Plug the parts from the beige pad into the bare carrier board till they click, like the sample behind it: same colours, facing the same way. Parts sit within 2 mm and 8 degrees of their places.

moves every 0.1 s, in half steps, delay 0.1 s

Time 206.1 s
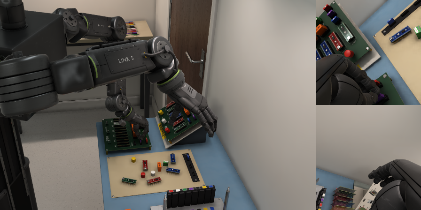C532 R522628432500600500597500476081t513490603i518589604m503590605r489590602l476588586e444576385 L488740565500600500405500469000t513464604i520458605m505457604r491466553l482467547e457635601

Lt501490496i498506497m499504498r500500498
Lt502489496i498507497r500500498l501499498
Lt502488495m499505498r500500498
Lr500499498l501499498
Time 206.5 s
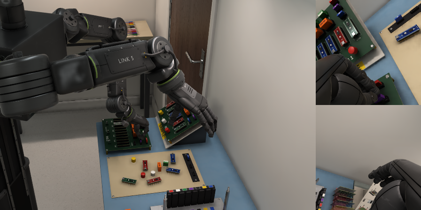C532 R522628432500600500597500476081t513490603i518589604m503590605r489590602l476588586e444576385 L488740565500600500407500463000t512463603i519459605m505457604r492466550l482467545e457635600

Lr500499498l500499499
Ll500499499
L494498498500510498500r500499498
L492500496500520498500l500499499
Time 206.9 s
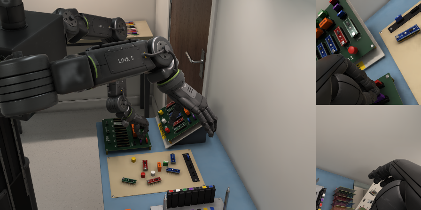C532 R522628432500600500597500476081t513490603i518589604m503590605r489590602l476588586e444576385 L488740565500600500407500463000t512463603i520459605m505458604r492465548l482465544e457635601

L492502498500522500500t501497499i499503499m500501500r500499498l500500498
L494504498500516500500t501499500i500502499m501500500r500499500l499500500
L496506500500510500500r500500502l500501502
L496510500
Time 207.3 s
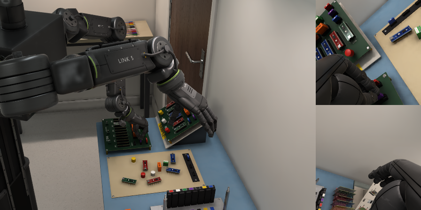C532 R522628432500600500597500476081t513490603i518589604m503590605r489590602l476588586e444576385 L487740565500600500404500473000t512465604i520459605m505458604r492464547l481465543e457634601

L498514502t501495498i499502499r500501503l501501503
L498516502500500500500t501489495i498504498m499502499l501500501e511510491
Lt502486494i498505498m499503499r500500499
Li498505498l500499498
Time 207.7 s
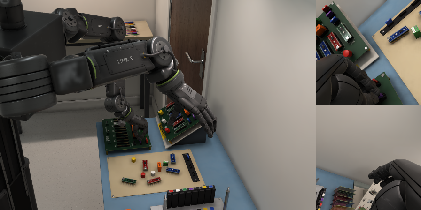C532 R522628431500600500597500476081t513490603i518589604m503590605r489590602l476588586e445576385 L487740565500600500403500475000t512465604i519461604m505460602r492465550l482466545e457635601

L500512504i499504499
Lr500499498
Ll500500499
L500512504i499503499
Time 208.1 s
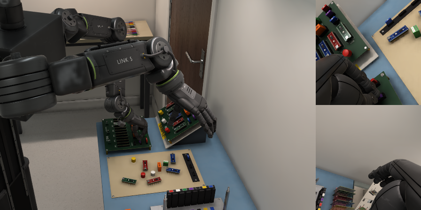C532 R522628431500600500597500476081t513490603i518589604m503590605r489590602l476588586e445576385 L487740565500600500403500475000t511465604i519463604m504461602r492464548l482465543e457635601

hold
L502512504
Li499502499
L504512506
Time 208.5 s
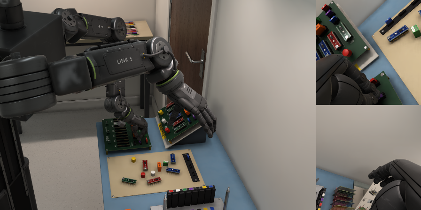C532 R522628431500600500597500476081t513490603i518589604m503590605r489590602l476588586e445576385 L487741565500600500403500475000t511465604i519464603m504461602r492464547l482465543e458635601

hold
L504510506
L504512506
hold
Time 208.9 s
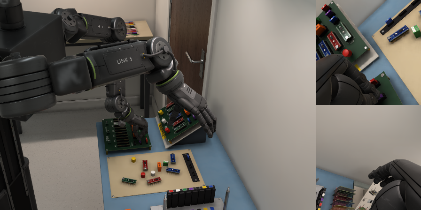C532 R522628431500600500597500476081t513490603i518589604m503590605r489590602l476588586e445576385 L487740565500600500403500475000t511465604i519464603m504461602r492464547l482465543e458635601

hold
hold
hold
L500512504
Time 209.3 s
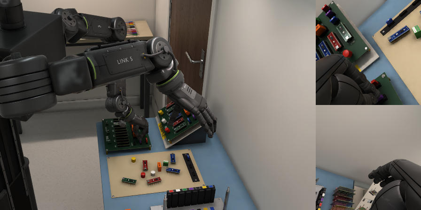C532 R522628431500600500597500476081t513490603i518589604m503590605r489590602l476588586e445576385 L488740565500600500403500475000t511465604i519464603m504461602r492464547l482465543e458635601

L502512506
hold
L504512506i499503499
L502514506
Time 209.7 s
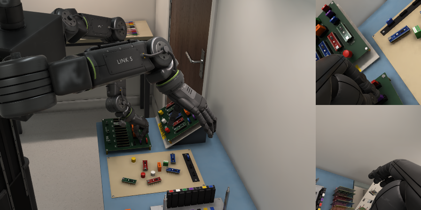C532 R522628431500600500597500476081t513490603i518589604m503590605r489590602l476588586e445576385 L488740565500600500403500475000t511465604i519463604m504461602r492464547l482465543e458634601

L502516506
hold
hold
hold
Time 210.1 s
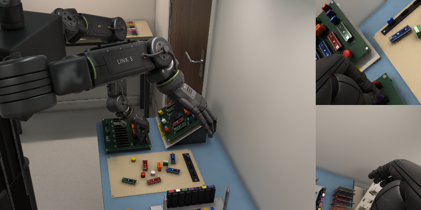C532 R522628431500600500597500476081t513490603i518589604m503590605r489590602l476588586e445576385 L489741566500600500403500475000t512464603i519462604m504460603r492464547l482465543e458635600

L498512502
L496512502
hold
hold
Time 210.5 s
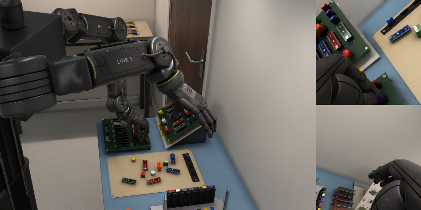C532 R522628431500600500597500476081t513490603i518589604m503590605r489590602l476588586e445576385 L489741566500600500403500474000t512464603i519462604m504460602r492464547l482465543e458635600

L496508500
L496502500
L496498500
L496496498
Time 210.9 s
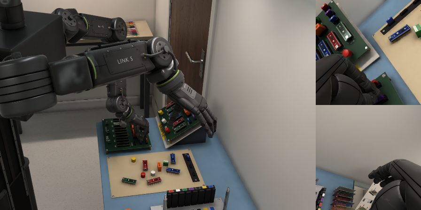C532 R522628432500600500597500476081t513490603i518589604m503590605r489590602l476588586e445576385 L488741566500600500403500475000t512464603i519462604m504460603r492464547l482465543e458635601

L496494498
hold
Li498504498
hold
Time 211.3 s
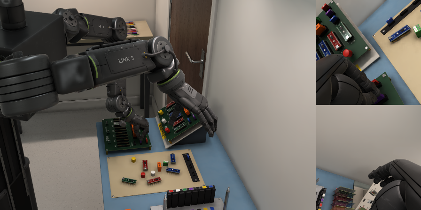C532 R522628432500600500597500476081t513490603i518589604m503590605r489590602l476588586e444576385 L488741565500600500403500474000t512463603i520461604m504459603r492464547l482465543e457634601

hold
hold
Lt502490496i499504498m500502499
Lt501498499i500498500m500497500r500501503l500500501
Lt501507501i501491501m501491502r500502507l501502505
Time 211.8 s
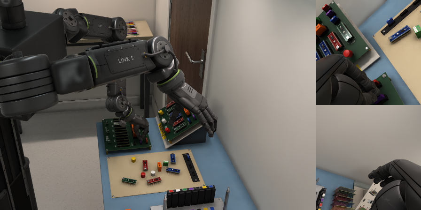C532 R522628432500600500597500476081t513490603i518589604m503590605r489590602l476588586e444576385 L488740565500600500403500474000t512463603i519460605m504459604r492464547l482465543e457634601

Lt501511501i502489500m501490501r500501505l500502504
Li501491500r500501503l500501503
Lt500506501i500495500r500500502l500500501
Ll500500501
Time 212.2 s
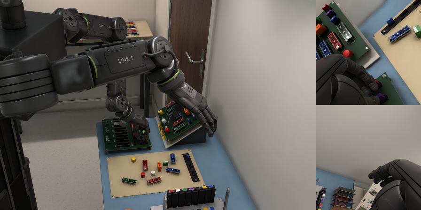C532 R522628432500600500597500476081t513490603i518589604m503590605r489590602l476588586e444576385 L488740565500600500403500474011t513472604i521449605m505449605r492466553l482467547e457634601

Ll500500501
Lr500500502l500500501
L496498498l501500502
hold
L494502498
L494506500
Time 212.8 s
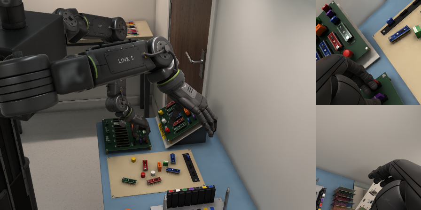C532 R522628432500600500597500476081t513490603i518589604m503590605r489590602l476588586e444576385 L488740565500600500403500474013t513474605i520448605m505448605r492466556l482467550e457634601

L496512500
L498512500
hold
hold
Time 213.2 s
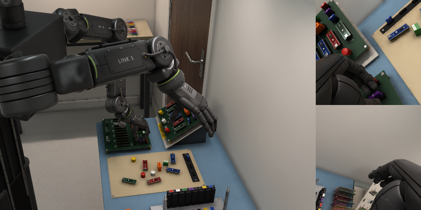C532 R522628432500600500597500476081t513490603i518589604m503590605r489590602l476588586e444576385 L488742565500600500403500474013t513474605i520448605m505448605r492466556l483467550e458636600

Lm500499501
hold
hold
Lt500494500i500505500m500504501
Lm500504500
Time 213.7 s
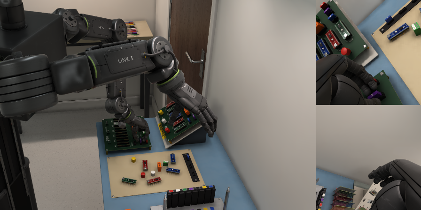C532 R522628432500600500597500476081t513490603i518589604m503590605r489590602l476588586e444576385 L488742565500600500403500474011t513473605i520449605m505449605r492466556l483467550e458636600

Lt500494500i500505500m500505500
Lt500494500i500505500m500506500
Lt500499500i500505500m500501500
Lt500497499i499501499m500501499
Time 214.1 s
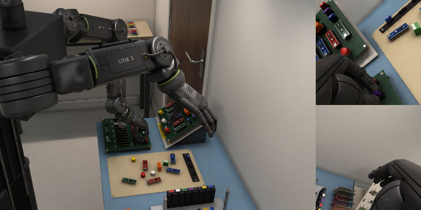C532 R522628432500600500597500476081t513490603i518589604m503590605r489590602l476588586e444576385 L488742565500600500403500474002t512469605i521454606m505453606r492466556l483467550e458636600

L496498498t501494498i499501499m500502498r500500498l500500499
L496496498l500500498
L496492498r500500497
L498492500i499503499l500500498
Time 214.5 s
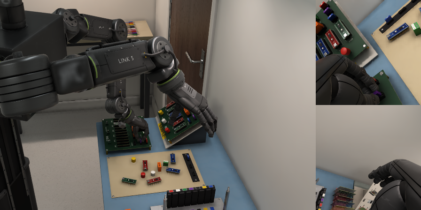C532 R522628432500600500597500476081t513490603i518589604m503590605r489590602l476588586e444576385 L487742565500600500403500474002t513468605i520453606m506452606r492466554l482467548e458636600

L498492500
Lr499500498l500499499
hold
hold
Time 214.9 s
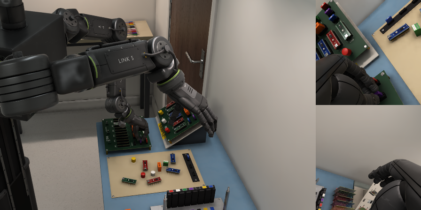C532 R522628432500600500597500476081t513490603i518589604m503590605r489590602l476588586e444576385 L487741565500600500403500474001t513467605i520454605m506453605r491466552l482466547e457635601

L498498498
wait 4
L498500498
hold
hold
Lt500498500i500501500m500501500
Lt501500500i500499500m500500501
L498498498t500501500m500499500
Lt500502500i500498500m500498500
Lt500503500i500498500m500497499
Lt500503500i500497500m500497500
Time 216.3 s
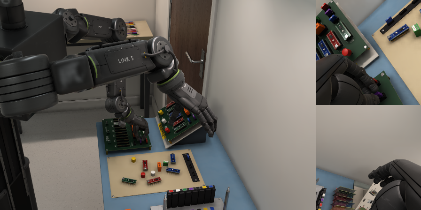C532 R522628432500600500597500476081t513490603i518589604m503590605r489590602l476588586e444576385 L488741565500600500403500474003t512468605i520453605m506452605r491466551l482466547e457635600

Lt500505500i500496500m500496500r500500502l500500501
Lm500498500
Lr500501502
Lr500500502l500500501
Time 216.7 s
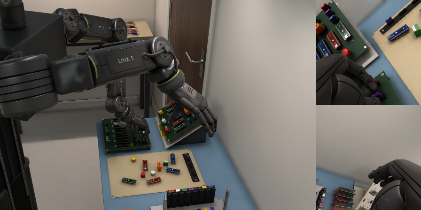C532 R522628432500600500597500476081t513490603i518589604m503590605r489590602l476588586e444576385 L488741565500600500403500474012t512473605i520449605m506448605r491466553l482466547e457635600

L498496498l500500501
L498488498l500500501
L506478494r500500501
L523466489
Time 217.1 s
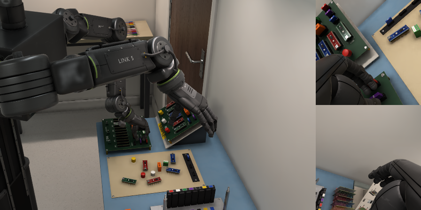C532 R522628432500600500597500476081t513490603i518589604m503590605r489590602l476588586e444576385 L488740565500600500403500474013t512473605i520448605m506448605r491466555l481466549e457634601

L551464479500502500500l501500501
L584470467
L613480454500504500500e550504469
L631488447500506500500l500501501e563512453
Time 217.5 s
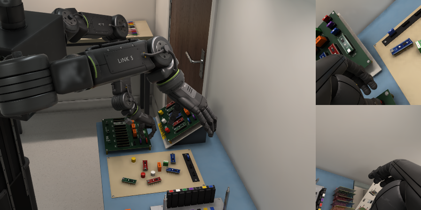C532 R522628432500600500597500476081t513490603i518589604m503590605r489590602l476588586e444576385 L499735561500600500403500475013t512473605i520448605m506448605r491466555l482466549e460633600

L639494442e569516444
L641498442500504500500e572518434
L635502443500504498500
L627508449500504498500
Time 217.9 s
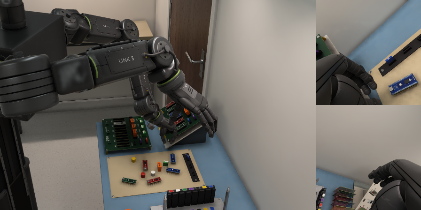C532 R522628432500600500597500476081t513490603i518589604m503590605r489590602l476588586e444576385 L522736552499600500402499478013t512473605i520448605m506448605r491466555l482467550e471636590

L605518456500506498500
L576530468
L545530478
L521520489
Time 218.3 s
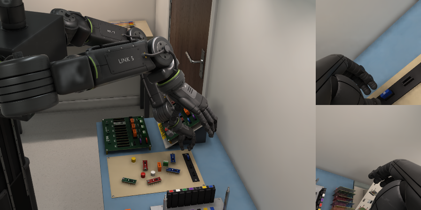C532 R522628432500600500597500476081t513490603i518589604m503590605r489590602l476588586e444576385 L536740546499600500402499480013t512473605i520448605m506448605r491466555l482467550e478641580

hold
hold
hold
hold
hold
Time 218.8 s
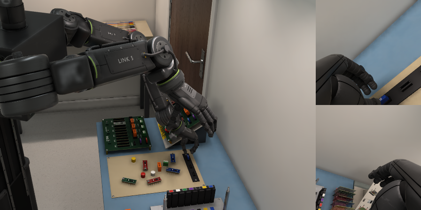C532 R522628432500600500597500476081t513490603i518589604m503590605r489590602l476588586e444576385 L538741545500600500402500481013t512473605i520448605m506448605r491466555l482467550e479642578

hold
L498498502
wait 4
L498514500500502500500t500499500i500501500m500501500
L498528502
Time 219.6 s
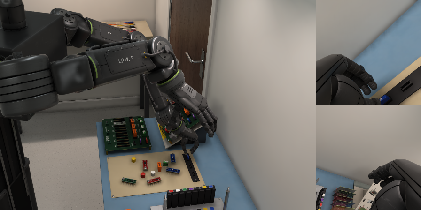C532 R522628432500600500597500476081t513490603i518589604m503590605r489590602l476588586e444576385 L538741546500600500402500481013t512473605i520448605m506448605r491466555l482467550e478642578

L498534500
L498530500e505518476
L496522500
hold
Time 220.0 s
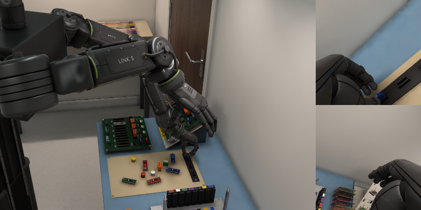C532 R522628432500600500597500476081t513490603i518589604m503590605r489590602l476588586e444576385 L538746546500600500402500481011t512473605i520449605m506449605r491466555l482467550e479645575

hold
hold
L498500500
hold
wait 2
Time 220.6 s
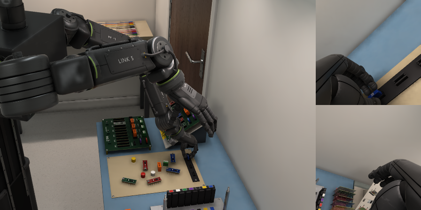C532 R522628432500600500597500476081t513490603i518589604m503590605r489590602l476588586e444576385 L538747546500600500402500481011t512473605i520449605m506449605r491466555l482467550e479646575

L498496498t500494500i500505500m500505500
hold
Lt500493500i500506500m500505500
Li500506500m500505500
Lt501494498i500503499m499502499
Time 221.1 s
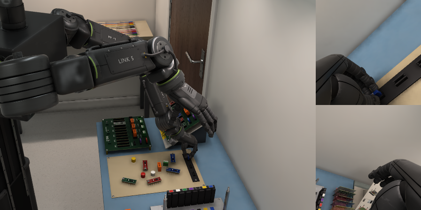C532 R522628432500600500597500476081t513490603i518589604m503590605r489590602l476588586e444576385 L538747546500600500402500481003t512469606i520453606m506453606r491466555l482467550e479645575

Lt501487495i499505497m499505497r500500498l501500498
Lt502480491i498508495m499507495
Lt503480491r500500497
Lt503480492i497510496m499510496l501500498
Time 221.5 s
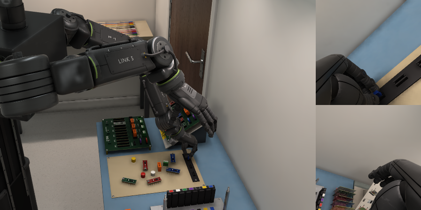C532 R522628432500600500597500476081t513490603i518589604m503590605r489590602l476588586e444576385 L538747546500600500402500481000t512467605i520454605m505453605r491466554l482467548e479645575

Lr500500498
L498496498t502482493m499510495r500500498l500500498
L498492500r500500498l500500498
L498480500
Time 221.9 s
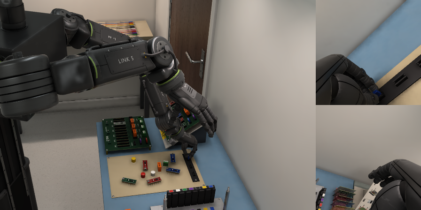C532 R522628432500600500597500476081t513490603i518589604m503590605r489590602l476588586e444576385 L538747546500600500402500481000t512466605i519454606m504454605r492467552l483467547e479645575

L496462500t503480492m500508496r500500498l500500498
L486444503
L466426508
L437426521500498500500t502481492r500499498l500499499
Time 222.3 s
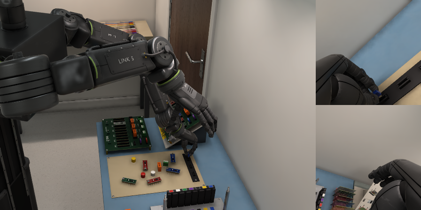C532 R522628432500600500597500476081t513490603i518589604m503590605r489590602l476588586e444576385 L537743546500600500402500481000t512467605i519454606m504454605r492467550l482467545e479642578

L406438531500496500500e458452576
L382456538500496500500e448460573
L370474541500496500500
L363488543500496500500
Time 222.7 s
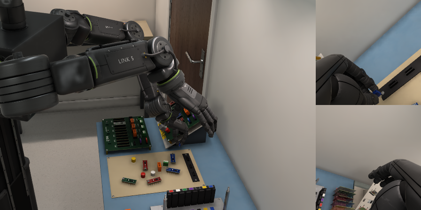C532 R522628432500600500597500476081t513490603i518589604m503590605r489590602l476588586e444576385 L523732551500600500402501480000t512467605i519454606m504454605r492466548l482466544e470633593

L361496544500494500500r500499499l500499499
L361500544
L361500544500494502500
L370508541e454488530
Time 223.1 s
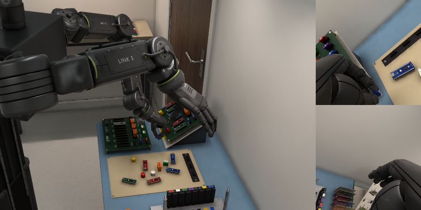C532 R522628432500600500597500476081t513490603i518589604m503590605r489590602l476588586e444576385 L501731558501600500403501477000t512467605i519454606m504454605r492465547l481465543e459631601

L384520536500496502500e467498518
L412534527e486512503
L445544517
L471540508
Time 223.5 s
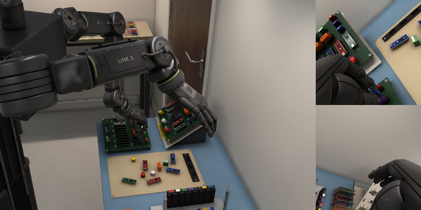C532 R522628432500600500597500476081t513490603i518589604m503590605r489590602l476588586e444576385 L484735564500600500403500475000t512467605i519454606m504454605r492465547l481465543e456632603

L488526501500500500500
hold
hold
hold
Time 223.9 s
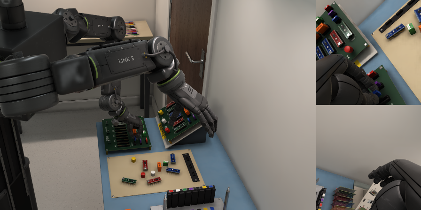C532 R522628432500600500597500476081t513490603i518589604m503590605r489590602l476588586e444576385 L481739564500600500403500475000t512467605i519454606m504454605r492465547l481465543e456634602

hold
L496502498500504496500
L496506498502506492500
L496508498
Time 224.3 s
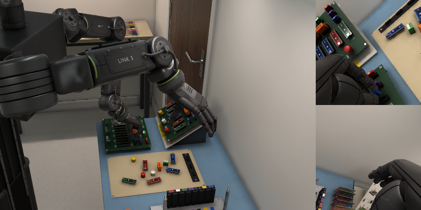C532 R522628432500600500597500476081t513490603i518589604m503590605r489590602l476588586e444576385 L481739564501600500403501476000t512467605i519454606m504454605r492465547l481465543e456634601

L496508498t501481492i498512495m500509495r500499500
L498508500500502498500
L498508500
L498508500
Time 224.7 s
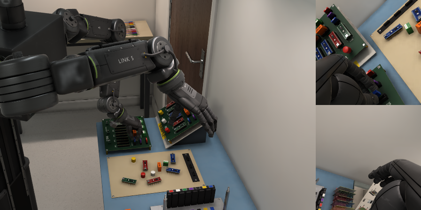C532 R522628432500600500597500476081t513490603i518589604m503590605r489590602l476588586e444576385 L481741564503600501403504478000t511467605i519454606m504454605r492464547l481465543e456636601

hold
L496508500
L496508500
hold
